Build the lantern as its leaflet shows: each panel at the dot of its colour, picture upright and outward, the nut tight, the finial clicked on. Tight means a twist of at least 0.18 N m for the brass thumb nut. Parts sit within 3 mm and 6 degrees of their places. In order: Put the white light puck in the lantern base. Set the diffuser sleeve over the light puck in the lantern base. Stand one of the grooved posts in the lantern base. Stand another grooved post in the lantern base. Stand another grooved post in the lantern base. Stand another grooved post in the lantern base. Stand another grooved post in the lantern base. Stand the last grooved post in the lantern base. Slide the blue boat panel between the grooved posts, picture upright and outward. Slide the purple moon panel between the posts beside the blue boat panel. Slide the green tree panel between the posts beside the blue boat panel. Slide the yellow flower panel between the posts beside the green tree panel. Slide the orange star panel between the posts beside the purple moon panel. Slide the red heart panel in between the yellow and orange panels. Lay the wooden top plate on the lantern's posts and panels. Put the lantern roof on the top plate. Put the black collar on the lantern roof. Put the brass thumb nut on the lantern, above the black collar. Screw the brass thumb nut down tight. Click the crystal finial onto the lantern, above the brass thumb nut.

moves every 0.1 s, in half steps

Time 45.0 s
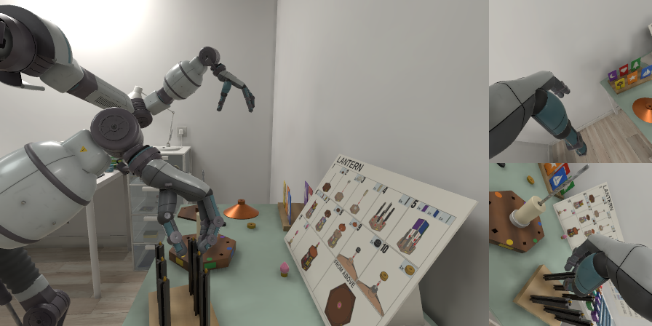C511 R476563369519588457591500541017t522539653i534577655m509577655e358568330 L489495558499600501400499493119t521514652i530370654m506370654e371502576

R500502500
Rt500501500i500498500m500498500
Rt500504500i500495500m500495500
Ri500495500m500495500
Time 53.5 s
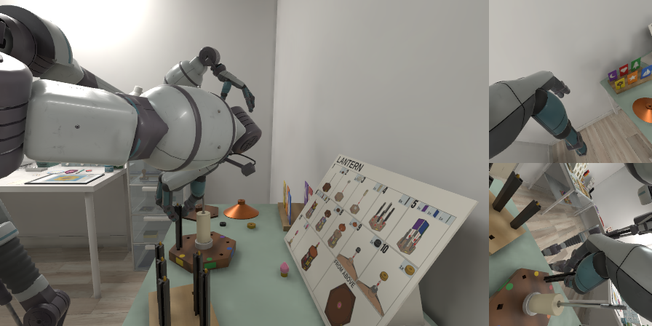C511 R460561406478590537408494462004t522545653i534569655m509569654e434501312 L489495558499600501400499493119t521514652i530370654m506370654e371502576

hold
R500508500
R500514500t501511497i498493498m499495498
R500512500t500504499i499498499m500498499
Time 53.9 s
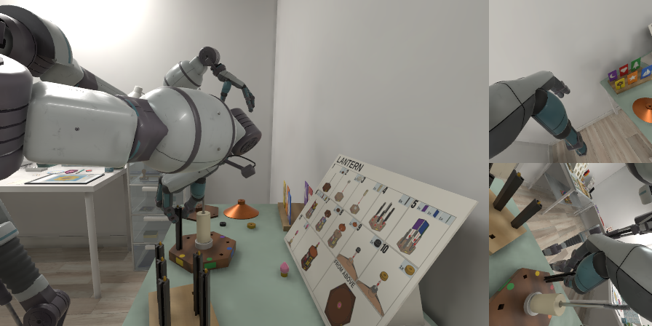C511 R460563406479590537408494462004t522545653i534569655m510569655e434501312 L489495558499600501400499493119t521514652i530370654m506370654e371502576

R500504500t500499500i500501500m500501500
hold
Rt501500500i500501500m500501500
Rt501500500i500501500m500501500
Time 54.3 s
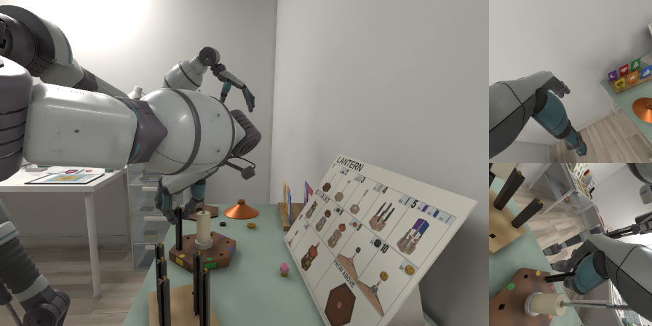C511 R460563406479590537408494462008t522543653i534571655m510571655e434502312 L489495558499600501400499493119t521514652i530370654m506370654e371502576

Rt501497500i500503500m500503500
Rt500495500i500507500m500507500
Rt499495500i500506500
Rt499498500i500503500m500503500
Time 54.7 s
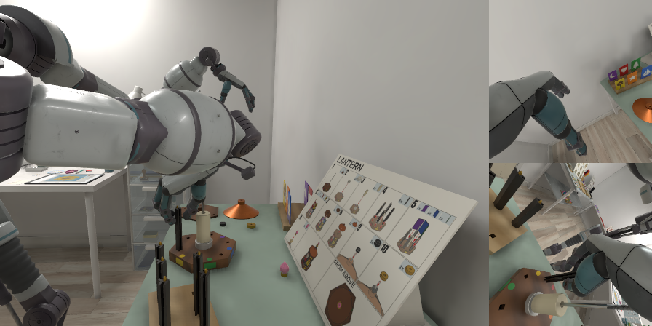C511 R460563406479590537408494462019t522538653i534577655m510577655e434502312 L489495558499600501400499493119t521514652i530370654m506370654e371502576

R500496500t499501500
R500474500
R499452499501502499500
R500446492501514499500e495476472
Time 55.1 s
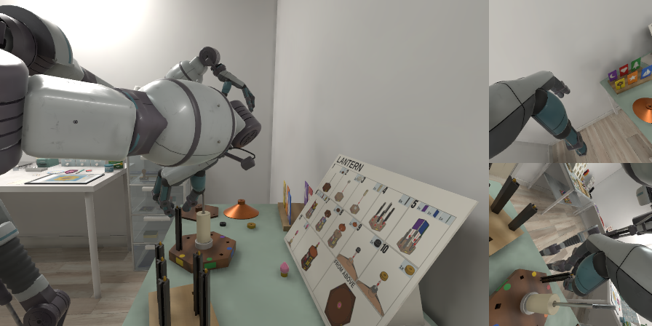C511 R460557406480590538407495463018t521539653i534577655m510577655e434500311 L489495559499600501400499493119t521514652i530370654m506370654e371502576

R499454484501526501500e483478457
R499466479501534501500
R499478479503538500500
R499488479503538500500
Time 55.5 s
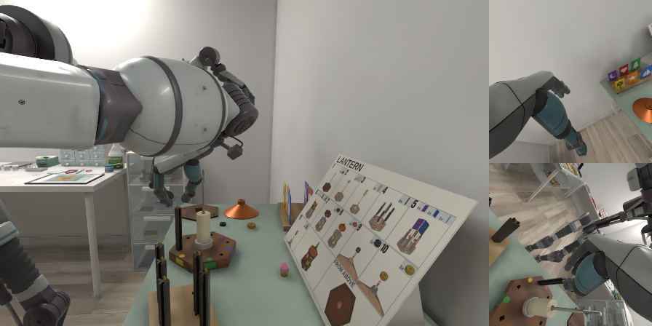C511 R460550402490590542401495487018t521539653i534577655m510577655e429497301 L489495558499600501400499493119t521514652i530370654m506370654e371502576

R497492480503538500500
R497494480503538500500
R499496479501540499500e458490446
R499496479501540499500e457486447
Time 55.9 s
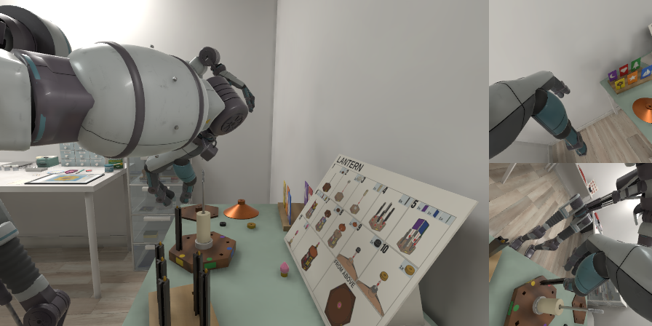C511 R460549398501590543401496512018t521539653i534577655m510577655e420496290 L489495559499600500400500493119t521514652i530370654m506370654e371502577

R497498480503538500500e454488450
R497500480503538500500
R497502480501538499500
R497500480501538499500
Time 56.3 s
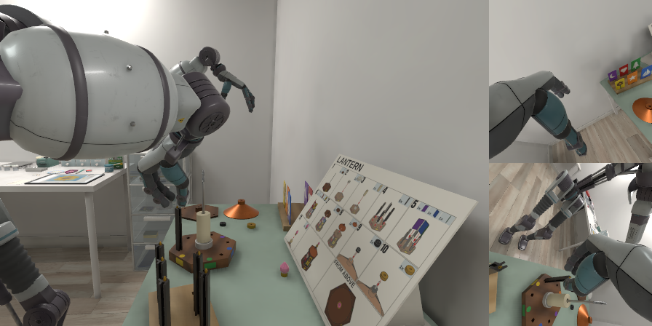C511 R460549394516590541409497542018t521539653i534577655m510577655e411493281 L489495558499600501400499493119t521514652i530370654m506370654e371502576

R499498482503538500500
R497500480503538500500
R499500482501538499500
R499498482501538499500e456476461
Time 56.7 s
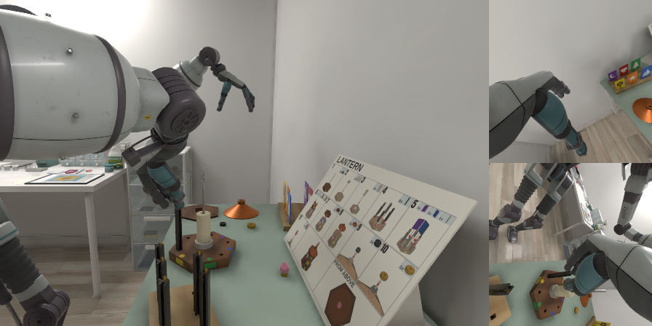C511 R460549390525590536422497563018t521539653i534577655m510577655e401491273 L489495558499600500400500493119t521514652i530370654m506370654e371502576

R497498483501538499500
R497498483501538499500
R497498483501538499500
R499498482500538497500
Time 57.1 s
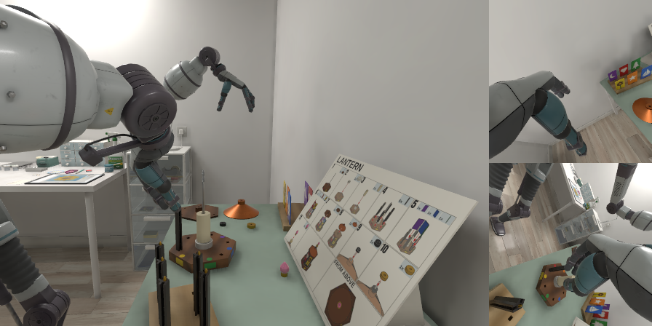C511 R460548386536590526446497584018t521539653i534577655m510577655e393486266 L489495559499600500400500493119t521514652i530370654m506370654e371502576

R499500482500538497500
R499500484501538499500
R499500484501538499500
R499498484501538499500
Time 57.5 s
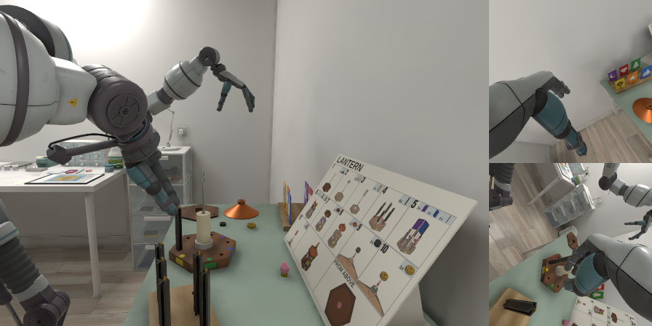C511 R460548382542589514471498596018t521539653i534577655m510577655e386483261 L489495558499600501400499493119t521514652i530370654m506370654e371502576

R499498484501538499500
R500498483499538499500
R500500483499538499500
R500498483501538499500
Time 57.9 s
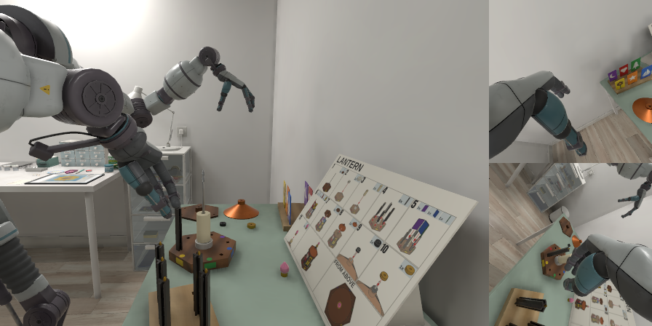C511 R461548379545589503495499600018t521539653i534577655m510577655e381480259 L489495558499600501400499493119t521514652i530370654m506370654e371502576

R500498486501540499500e486496494
R500498486499540499500
R500498486499538499500
R502500484500538500500
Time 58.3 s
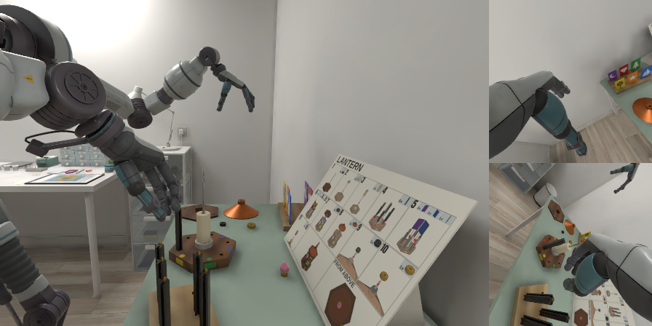C511 R461548375544589489527499596018t521539653i534577655m510577655e378481258 L489495559499600501400499493119t521514652i530370654m506370654e371502576

R503498483500538500500
R502500484499540499500
R502500484499540499500
R502500484499538499500
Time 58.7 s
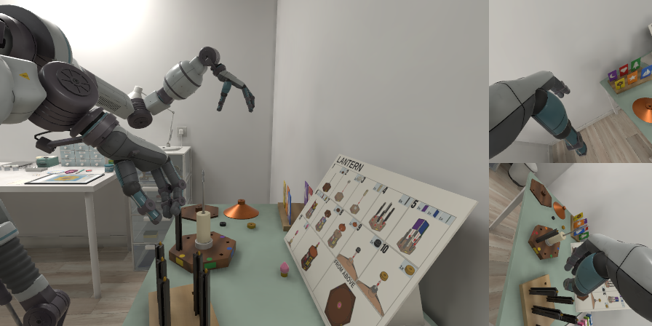C511 R461548371539589476553500585018t521539653i534577655m510577655e378485259 L489495558499600501400499493119t521514652i530370654m506370654e371502576

R502498484497538500500
R502500484499540501500
R503500486499540501500e524526516
R504500484497538500500
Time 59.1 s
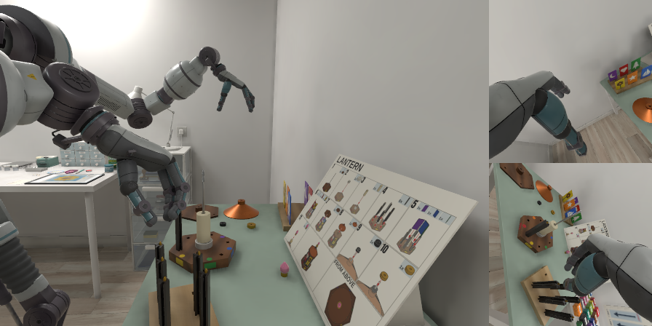C511 R461548367530589466574500567018t521539653i534577655m510577655e381490262 L489495558499600501400499493119t521514652i530370654m506370654e371502576

R504502484497538500500
R502506484499538501500
R502510484499536501500
R500520489497526500500
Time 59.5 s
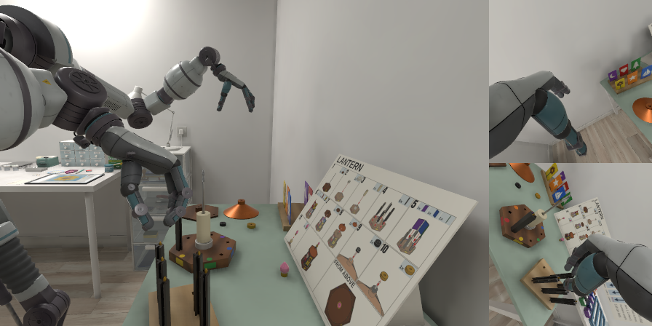C511 R461549363520589459589500546018t521539653i534577655m510577655e386496266 L489495559499600501400499493119t521514652i530370654m506370654e371502576

R500528494497516500500
R500522497499508501500
hold
hold
hold
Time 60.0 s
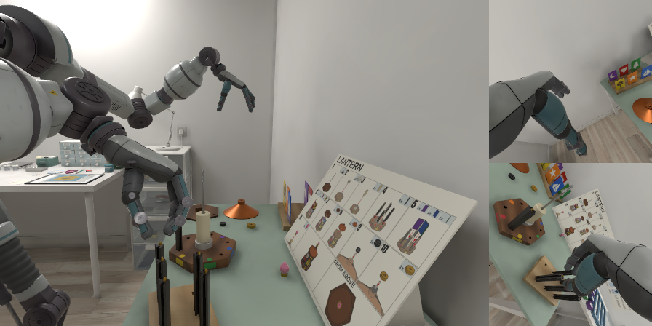C511 R461552362518589458591501541018t521539653i534577655m510577655e387500268 L489495558499600501400499493119t521514652i530370654m506370654e371502576

R499526499497500500500
R500550500
R500560500
R500548500e494512503
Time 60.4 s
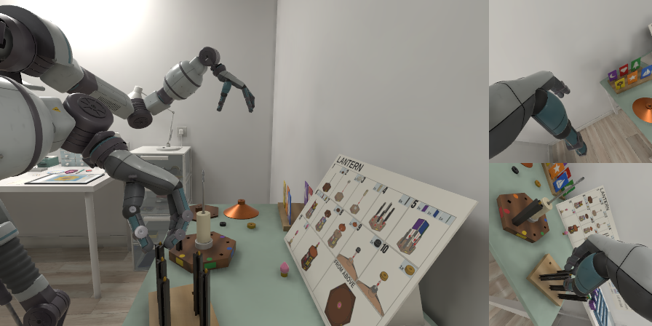C511 R461560362518588456591502541018t521539653i534577655m510577655e386503269 L489495559499600501400499493119t521514652i530370654m506370654e371502576

R499530501
R499510501
hold
Rt500501500i500497500m499497500
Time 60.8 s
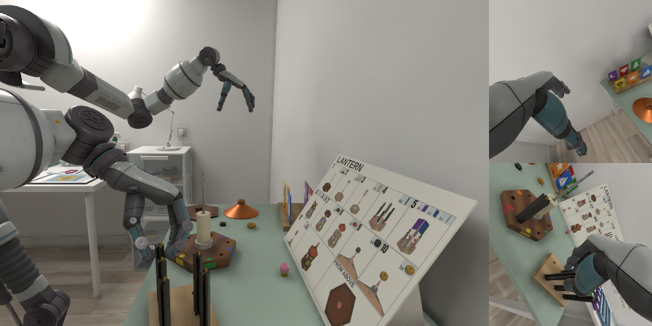C511 R461564362518588457591502541018t521539653i534577655m510577655e385504269 L489495558499600501400499493119t521514652i530370654m506370654e371502576

Rt500504500i500494500m499494500
Rt500504500i500494500
Rt500504500i500494499m500494499
Rt500504500i500494499m500494499
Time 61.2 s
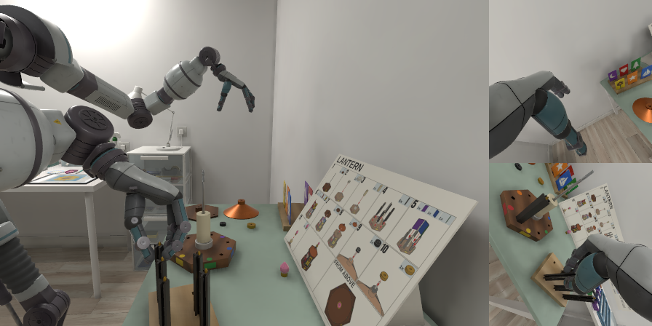C511 R461564362518588457591502541008t521542653i534571655m509571655e385504269 L489495558499600501400499493119t521514652i530370654m506370654e371502576

Rt500499500i500499500m500499500
Rt501506498i499498499m500499499
Rt501513496i498495498m500496498
Rt502517494i498493497m500493496
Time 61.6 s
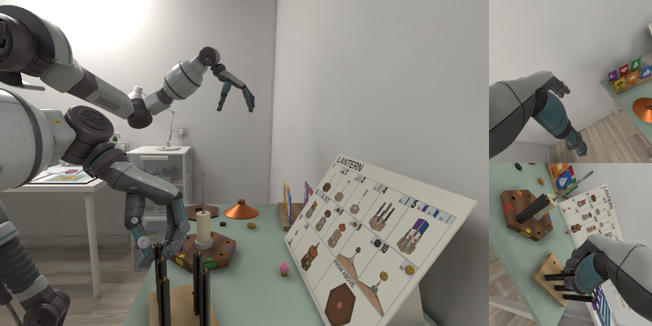C511 R461564362518588457591502541006t522543653i534570655m509570654e385504269 L489495559499600501400499493119t521514652i530370654m506370654e371502576

Ri498492497
Ri498491497
Rm499493497
Rt501515496
R500498500
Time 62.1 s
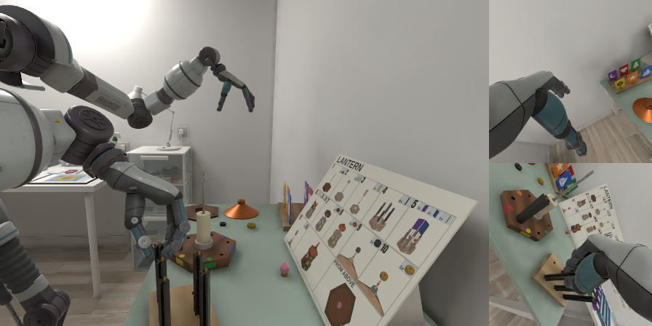C511 R461564362518588457591502541004t522544652i533569655m509569654e385504269 L489495559499600501400499493119t521514652i530370654m506370654e371502576

R501482501500506500500
R504466507500514500500
R507466516500524500500
R508478523500534500500
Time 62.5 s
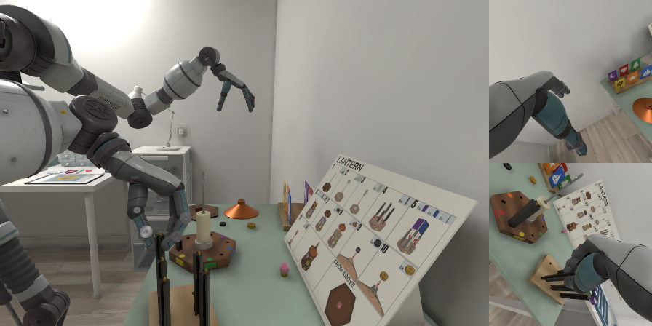C511 R462559364514589456595501532004t521545653i533569655m509569654e389506272 L489494558499600501400500493119t521514652i530370654m506370654e371502576

R508490526500538500500
R510492524500540500500e552548564
R508494523500542500500e552546567
R508496523500540500500e546544567
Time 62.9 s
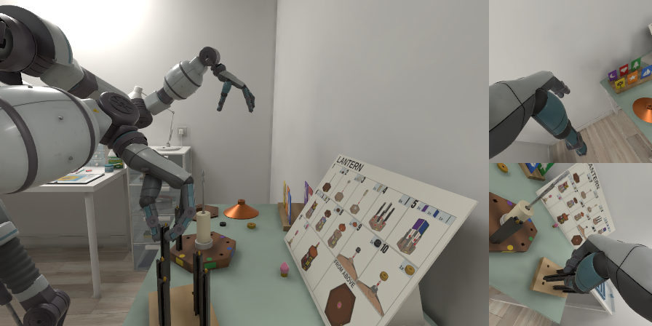C511 R463557368501589454600501504004t521545653i533569655m509569654e399516284 L489495559499600501400499493119t521514652i530370654m506370654e371502576

R507500518497530500500
R506498514497520500500e528514537
R503500511500514500500e541474516
R503498511500512500500e559436503
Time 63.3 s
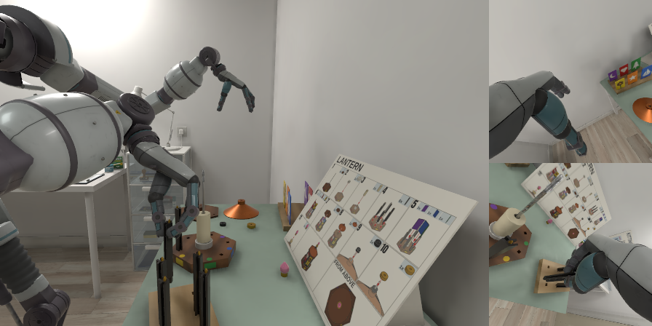C511 R464557372494589454599501487004t521545653i533569655m509569654e406518292 L489494559499600501400499493119t521514652i530370654m506370654e371502576

R504498510500512500500e571412501
R507496510500514500500e573400506
R507498510500518500500e573398515
R506496511500520500500e569402525
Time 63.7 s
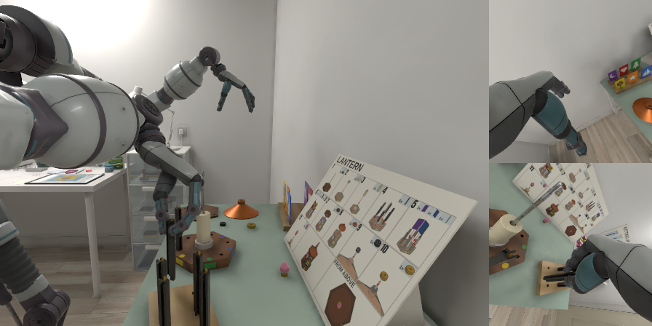C511 R465557373490588454597500477004t521545653i533569655m509569654e421499293 L489494558499600501400499493119t521514652i530370654m506370654e371502576

R504496513501522501500e562416532
R507496516501528501500e563416542
R510498518501534501500e566414553
R511494523500538500500e562418560
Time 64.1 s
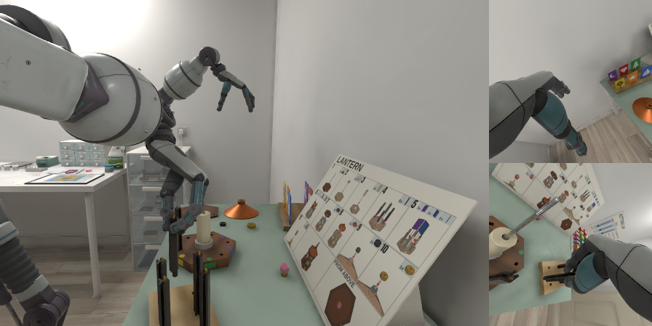C511 R466556376481589458591499458004t521545653i533569655m509569654e434481301 L489494558499600501400499493119t521514652i530370654m506370654e371502576

R510494524501540501500e552432561
R510494524501540501500e543446558
R511496523500540500500e536458554
R508496523500538500500e529468550
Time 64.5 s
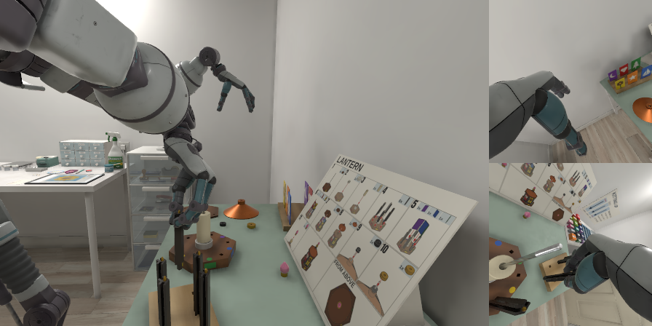C511 R467556380470589465575499433004t521545653i533569655m509569654e444469313 L489495559499600501400499493119t521514652i530370654m506370654e371502576

R510496524500538500500e524472544
R510498521501540501500e521478541
R510498521500540500500e521472541
R508498520500538500500e521462544
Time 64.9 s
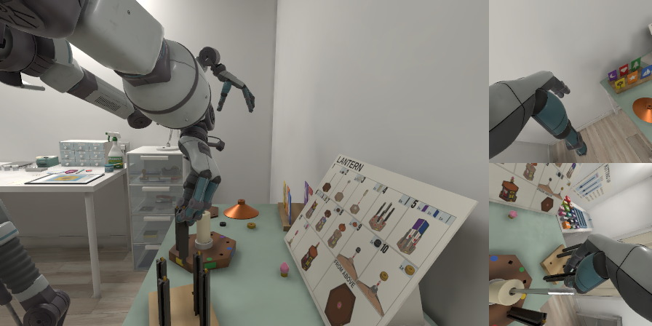C511 R469555385461589475553499415004t521545653i533569655m509569654e449464322 L489495558499600501400499493119t521514652i530370654m506370654e371502576

R508494520500538500500e518452544
R508494520500540500500e517452545
R508496520500540500500e515452544
R508498520500538500500e514454543
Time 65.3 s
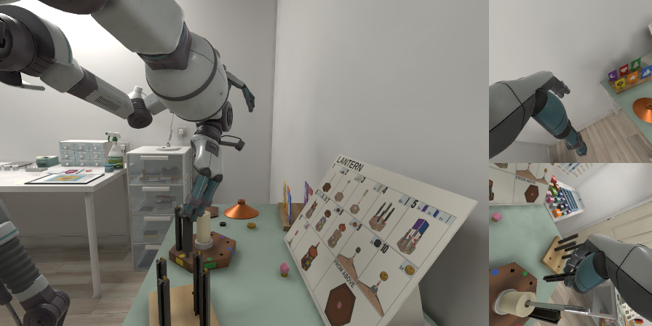C511 R470554389457589485529498404004t521545653i533569655m509569654e452454331 L489494559499600501400499493119t521514652i530370654m506370654e371502576

R510496518500538500500e510462538
R510498518500538500500e505484526
R508500517500538500500e504496518
R503512514500532500500i499492497e506500517
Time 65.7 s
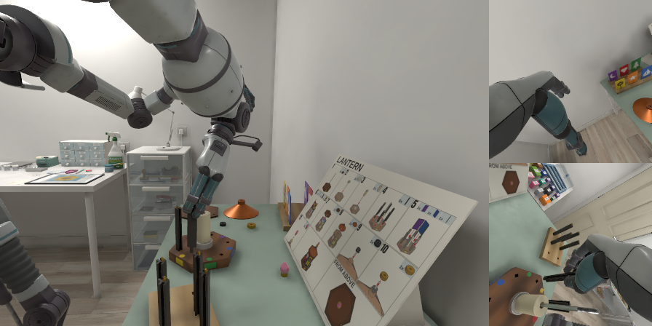C511 R472554394454589498498497400004t521545653i533569655m509569654e454449337 L489495559499600501400499493119t521514652i530370654m506370654e371502576

R504518510500522500500e506498517
R503518506501512501500e504502513
hold
hold
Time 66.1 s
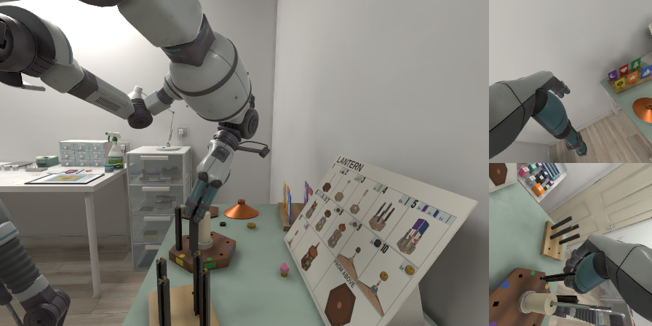C511 R473557396454589503487497401004t521545653i534569655m509569654e455449340 L489495559499600501400499493119t521514652i530370654m506370654e371502577

R500500500
hold
R500502500500500497500
R500504500500502494500
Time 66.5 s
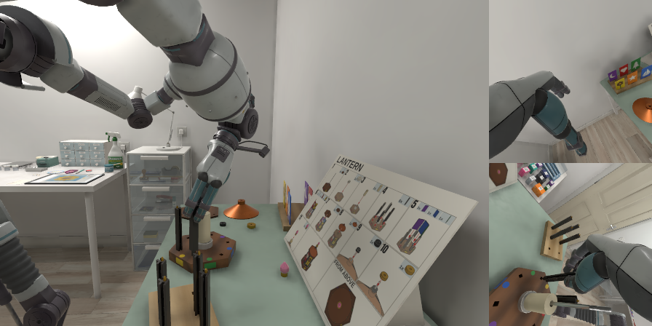C511 R473557396454589504487497401004t521545653i534569655m509569654e455449339 L489495558499600501400499493119t521514652i530370654m506370654e371502576

R500504500
R500506500
R500506500
hold
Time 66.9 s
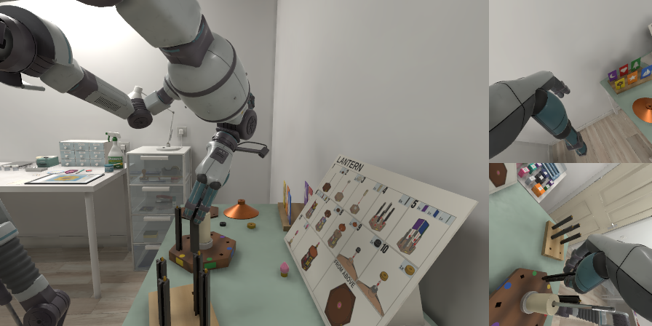C511 R473559396456590504486498401004t521545653i534569655m509569654e455450339 L489495558499600501400499493119t521514652i530370654m506370654e371502576

R500500500
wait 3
R499500499
R499502499
R500506500
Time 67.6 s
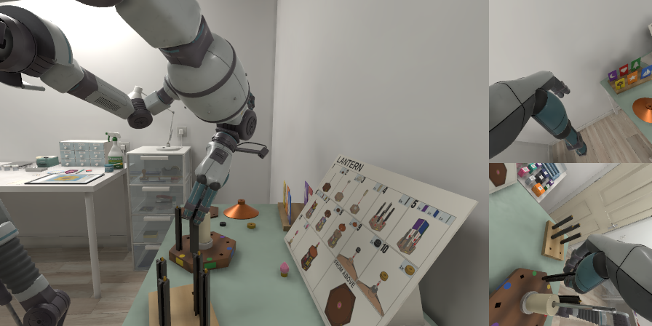C511 R472559396456590504486498401004t521545653i534569655m509569654e455450339 L489495558499600501400499493119t521514652i530370654m506370654e371502576

R500510500
R500514500
R500512500
hold
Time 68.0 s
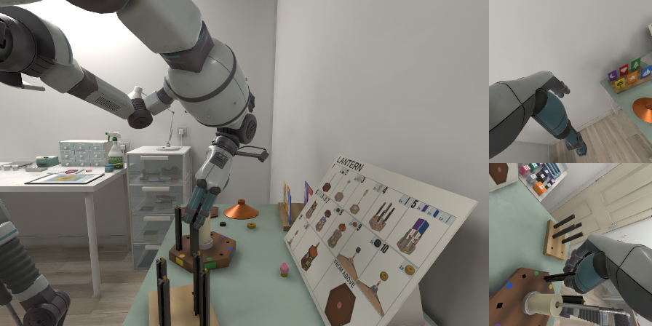C511 R472561396456590504486498401004t521545653i534569655m509569654e455451340 L489495558499600501400499493119t521514652i530370654m506370654e371502576

hold
R500500500
R500508500
R500514500t502511496i499495498m499495498
R500512500t500504499i500498499m500498499
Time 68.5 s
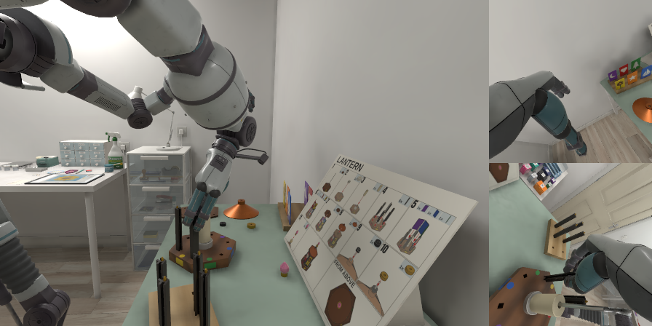C511 R472563396456590504486498401004t521545653i534569654m509569654e455452340 L489495558499600501400499493119t521514652i530370654m506370654e371502576

Rt500499500i500501500m501500500
Rm500501500
Rt500499500i500501500m500501500
Ri500501500m500501500
Rt500497500i500503500m500503500
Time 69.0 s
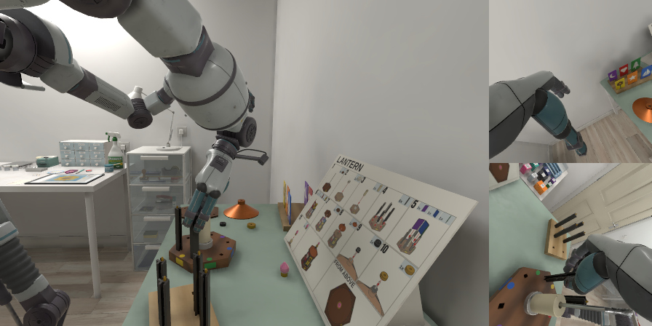C511 R472563396456590504486498401008t521542653i534571655m509571655e455453340 L489495558499600501400499493119t521514652i530370654m506370654e371502576

Rt500495500i500506500m500506500
Ri499505500
Rt500499500
R500496500
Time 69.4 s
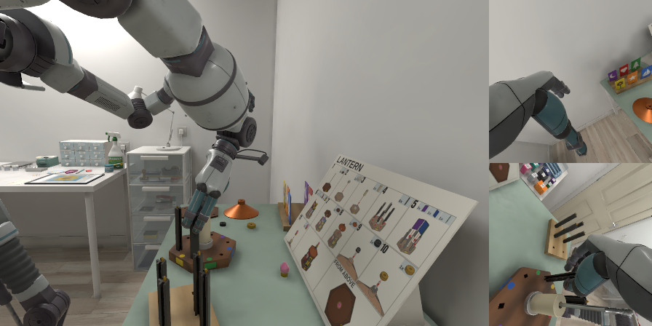C511 R473563396456590504486498401018t521538653i534576655m509577655e455453340 L489495558499600501400499493119t521514652i530370654m506370654e371502576

R500474500
R500452500499498499500
R501444493500486497500e494454491
R502452484500474500500
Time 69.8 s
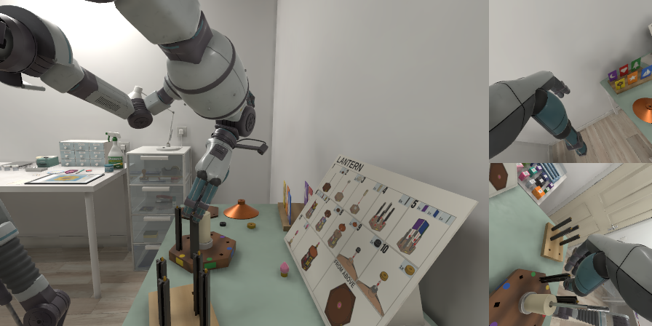C511 R473555395457590502490498400018t521539653i533577655m509577655e454447338 L489495558499600501400499493119t521514652i530370654m506370654e371502576

R504462479500466500500
R504478476500462500500
R504488476500462497500
R506492477500462497500
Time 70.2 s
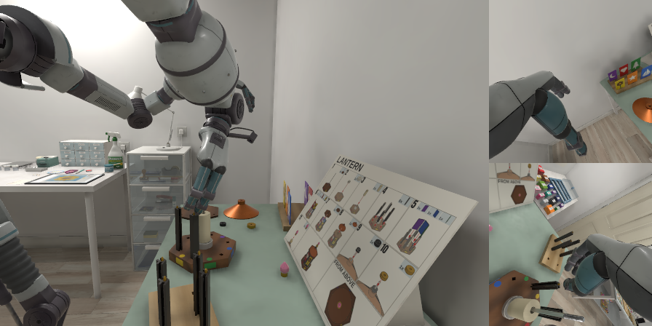C511 R474550390458591492516498401018t521539653i533577655m509577655e453440335 L489495559499600501400499493119t521514652i530370654m506370654e371502576

R503496477499462499500e493474487
R503498477500462500500e492474486
R504496476501462499500
R504498476501462499500
